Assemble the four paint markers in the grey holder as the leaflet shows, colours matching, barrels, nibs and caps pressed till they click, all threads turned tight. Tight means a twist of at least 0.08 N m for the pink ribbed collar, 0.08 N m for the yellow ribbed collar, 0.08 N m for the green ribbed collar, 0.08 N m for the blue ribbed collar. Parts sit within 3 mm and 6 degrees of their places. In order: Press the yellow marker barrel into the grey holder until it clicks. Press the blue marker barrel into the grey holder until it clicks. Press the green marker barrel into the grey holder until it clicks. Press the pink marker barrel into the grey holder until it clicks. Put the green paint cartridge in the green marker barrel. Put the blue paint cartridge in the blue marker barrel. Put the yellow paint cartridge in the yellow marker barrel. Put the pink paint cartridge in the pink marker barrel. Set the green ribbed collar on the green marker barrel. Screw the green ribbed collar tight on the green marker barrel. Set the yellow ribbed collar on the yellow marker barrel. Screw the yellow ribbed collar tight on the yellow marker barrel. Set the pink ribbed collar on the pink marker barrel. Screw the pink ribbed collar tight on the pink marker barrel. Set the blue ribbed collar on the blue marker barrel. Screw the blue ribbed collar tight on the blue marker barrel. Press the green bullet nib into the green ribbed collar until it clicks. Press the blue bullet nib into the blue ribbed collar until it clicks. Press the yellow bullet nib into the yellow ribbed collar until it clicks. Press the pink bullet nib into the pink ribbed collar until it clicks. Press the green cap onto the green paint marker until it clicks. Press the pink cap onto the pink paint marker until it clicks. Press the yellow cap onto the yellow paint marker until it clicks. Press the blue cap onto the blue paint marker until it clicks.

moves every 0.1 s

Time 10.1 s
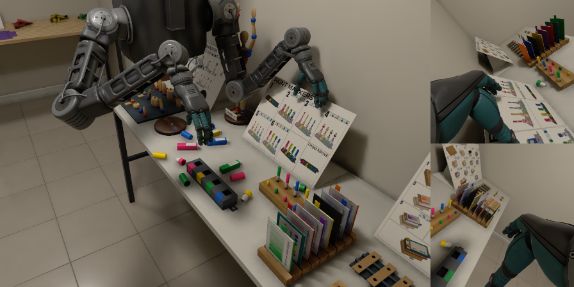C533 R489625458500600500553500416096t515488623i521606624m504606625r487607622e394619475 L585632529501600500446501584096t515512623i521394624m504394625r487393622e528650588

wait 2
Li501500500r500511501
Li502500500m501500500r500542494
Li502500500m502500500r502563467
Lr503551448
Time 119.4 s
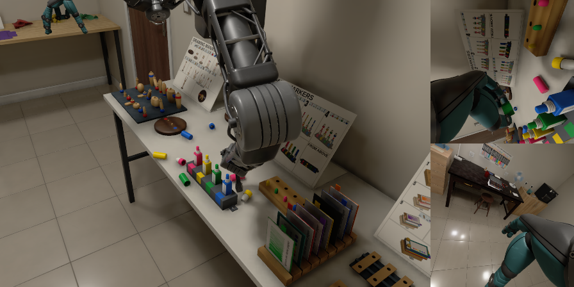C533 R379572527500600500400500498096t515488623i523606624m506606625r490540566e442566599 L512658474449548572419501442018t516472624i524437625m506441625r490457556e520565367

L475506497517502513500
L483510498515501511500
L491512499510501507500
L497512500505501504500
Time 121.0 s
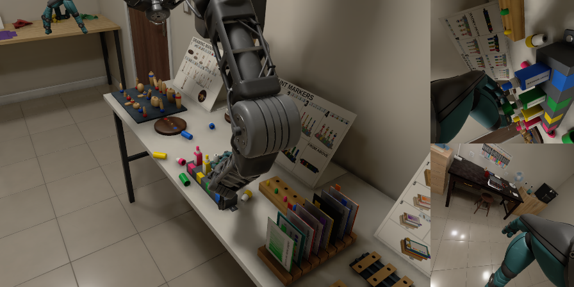C533 R379572527500600500400500498096t515488623i523606624m506606625r490540566e442566599 L503665474447533578417497445018t516472624i524437625m506441625r490457556e522573374

L499505501494500496500
L500503501495500496500
L499503501497500498500
L500503501
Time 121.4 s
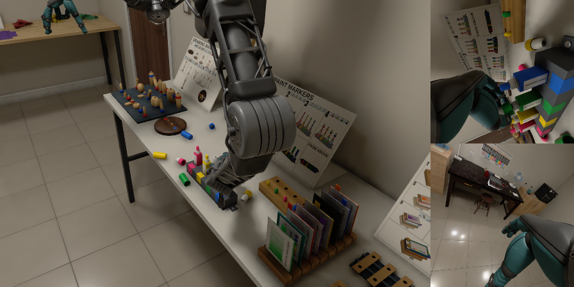C533 R379572527500600500400500498096t515488623i523606624m506606625r490540566e442566599 L503667475448539576417497445018t516472624i524437625m506441625r490457556e520573373

L500502500
L501501499
L501501497
L502501497502500501500
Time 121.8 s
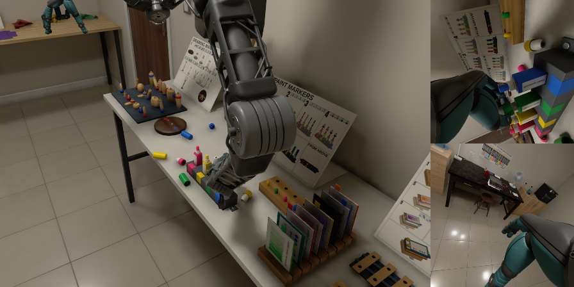C533 R379572527500600500400500498096t515488623i523606624m506606625r490540566e442566599 L504668474448539576417497445018t516472624i524437625m506441625r490457556e520573373

L502501497504500503500
L502502498506500504500
L501502498508500506500
L501503499508500506500
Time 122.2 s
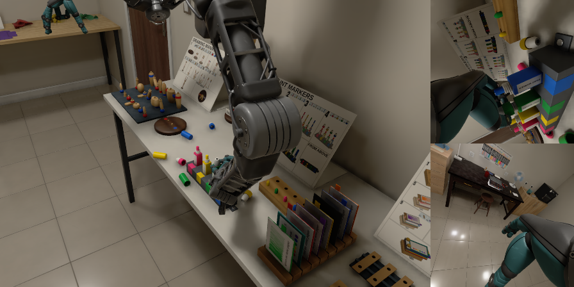C533 R379572527500600500400500498096t515488623i523606624m506606625r490540566e442566599 L504668473446527580417497445018t516472624i524437625m506441625r490457556e523575376

L500502500505500504500
L499501501502500501500
hold
hold
Lm500508497
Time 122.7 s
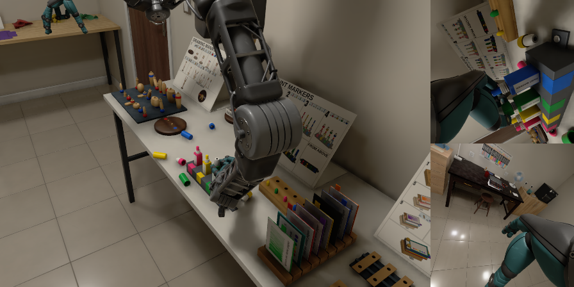C533 R379572527500600500400500498096t515488623i523606624m506606625r490540566e442566599 L504668474446523581417497445018t516472624i524437625m507441625r490457556e524577378

hold
Lt501486496i499506498m500506498
L500500500t500495499i500502499m499502499
Lt500501500i500499500m499499500
Lt500503500i500497500m500497500
Lt500505500i500495500m500495500
L503498496t500510499i500489500m500485499r500502504
L507496490t500506500i500492500m500488500r500501505
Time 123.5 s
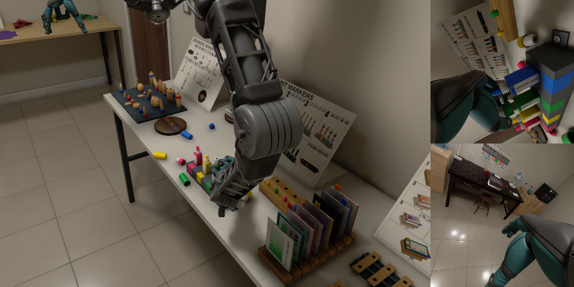C533 R379572527500600500400500498096t515488623i523606624m506606625r490540566e442566599 L504668473446523581417497445031t515478624i524430625m506434625r490457557e524576378

L511494484499499499500t500503500m500492500r500501505
L511492482498497498500t500499500r500501505
L505489482495492496500r500501504
L496486483491488493500r500501504
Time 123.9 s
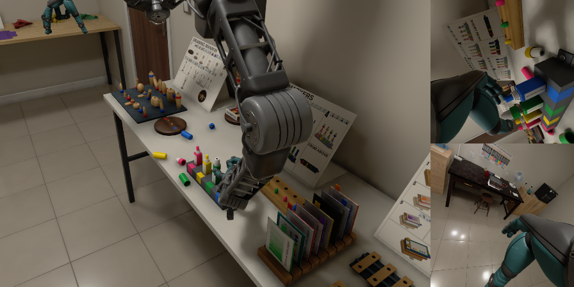C533 R379572527500600500400500497096t515488623i523606624m506606625r490540566e442566599 L507665466442529576420497440040t515481624i524426625m506426625r490459564e527569373

L487484484488483489500r500501502
L478483486487479487500
L471483489488476485500
L465483491489475483500
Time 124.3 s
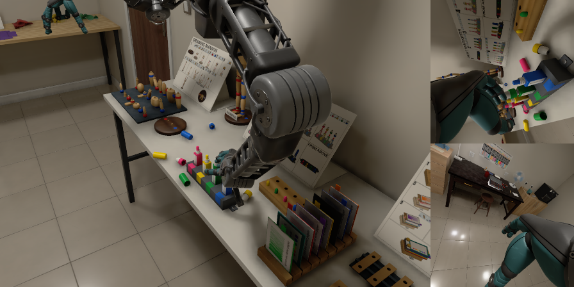C533 R379572527500600500400500497096t515488623i523606624m506606625r490540566e442566599 L498658458431553549441498419040t515481624i524425625m506426625r490460566e529557366

L461484493491474482500
L459486495492473482500
L459487496494473481500
L458488497497473481500
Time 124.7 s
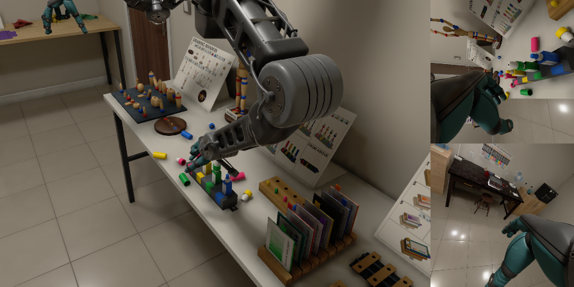C533 R379572527500600500400500498096t515488623i523606624m506606625r490540566e442566599 L481653455438577514476499403040t515481624i524425625m506426625r490460566e532553365

L457489497499472482500
L457490498500472482500
L457492498502472482500
L456493497504471483500e503531523
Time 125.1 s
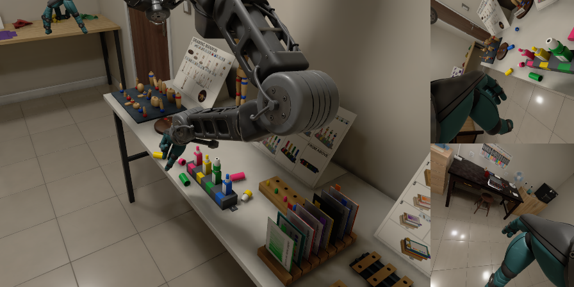C533 R379572527500600500400500498096t515488623i523606624m506606625r490540566e442566599 L462649453461592492518499402040t515481624i524425625m506426625r490460566e533562371

L458494498506471484500e503534528
L460496499507472485500e500535530
L463499500508474487500e498533531
L469501501508476490500e498529530
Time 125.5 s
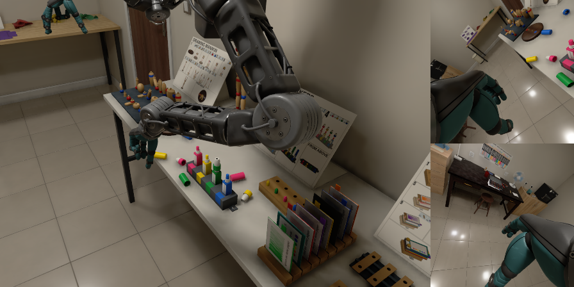C533 R379572527500600500400500498096t515488623i523606624m506606625r490540566e442566599 L446648452487599491557500418040t515481624i524425625m506426625r490460566e533576383

L477504501507480493500e499523527
L483505501506484495500
L489505502504488496500
L494505502503492498500
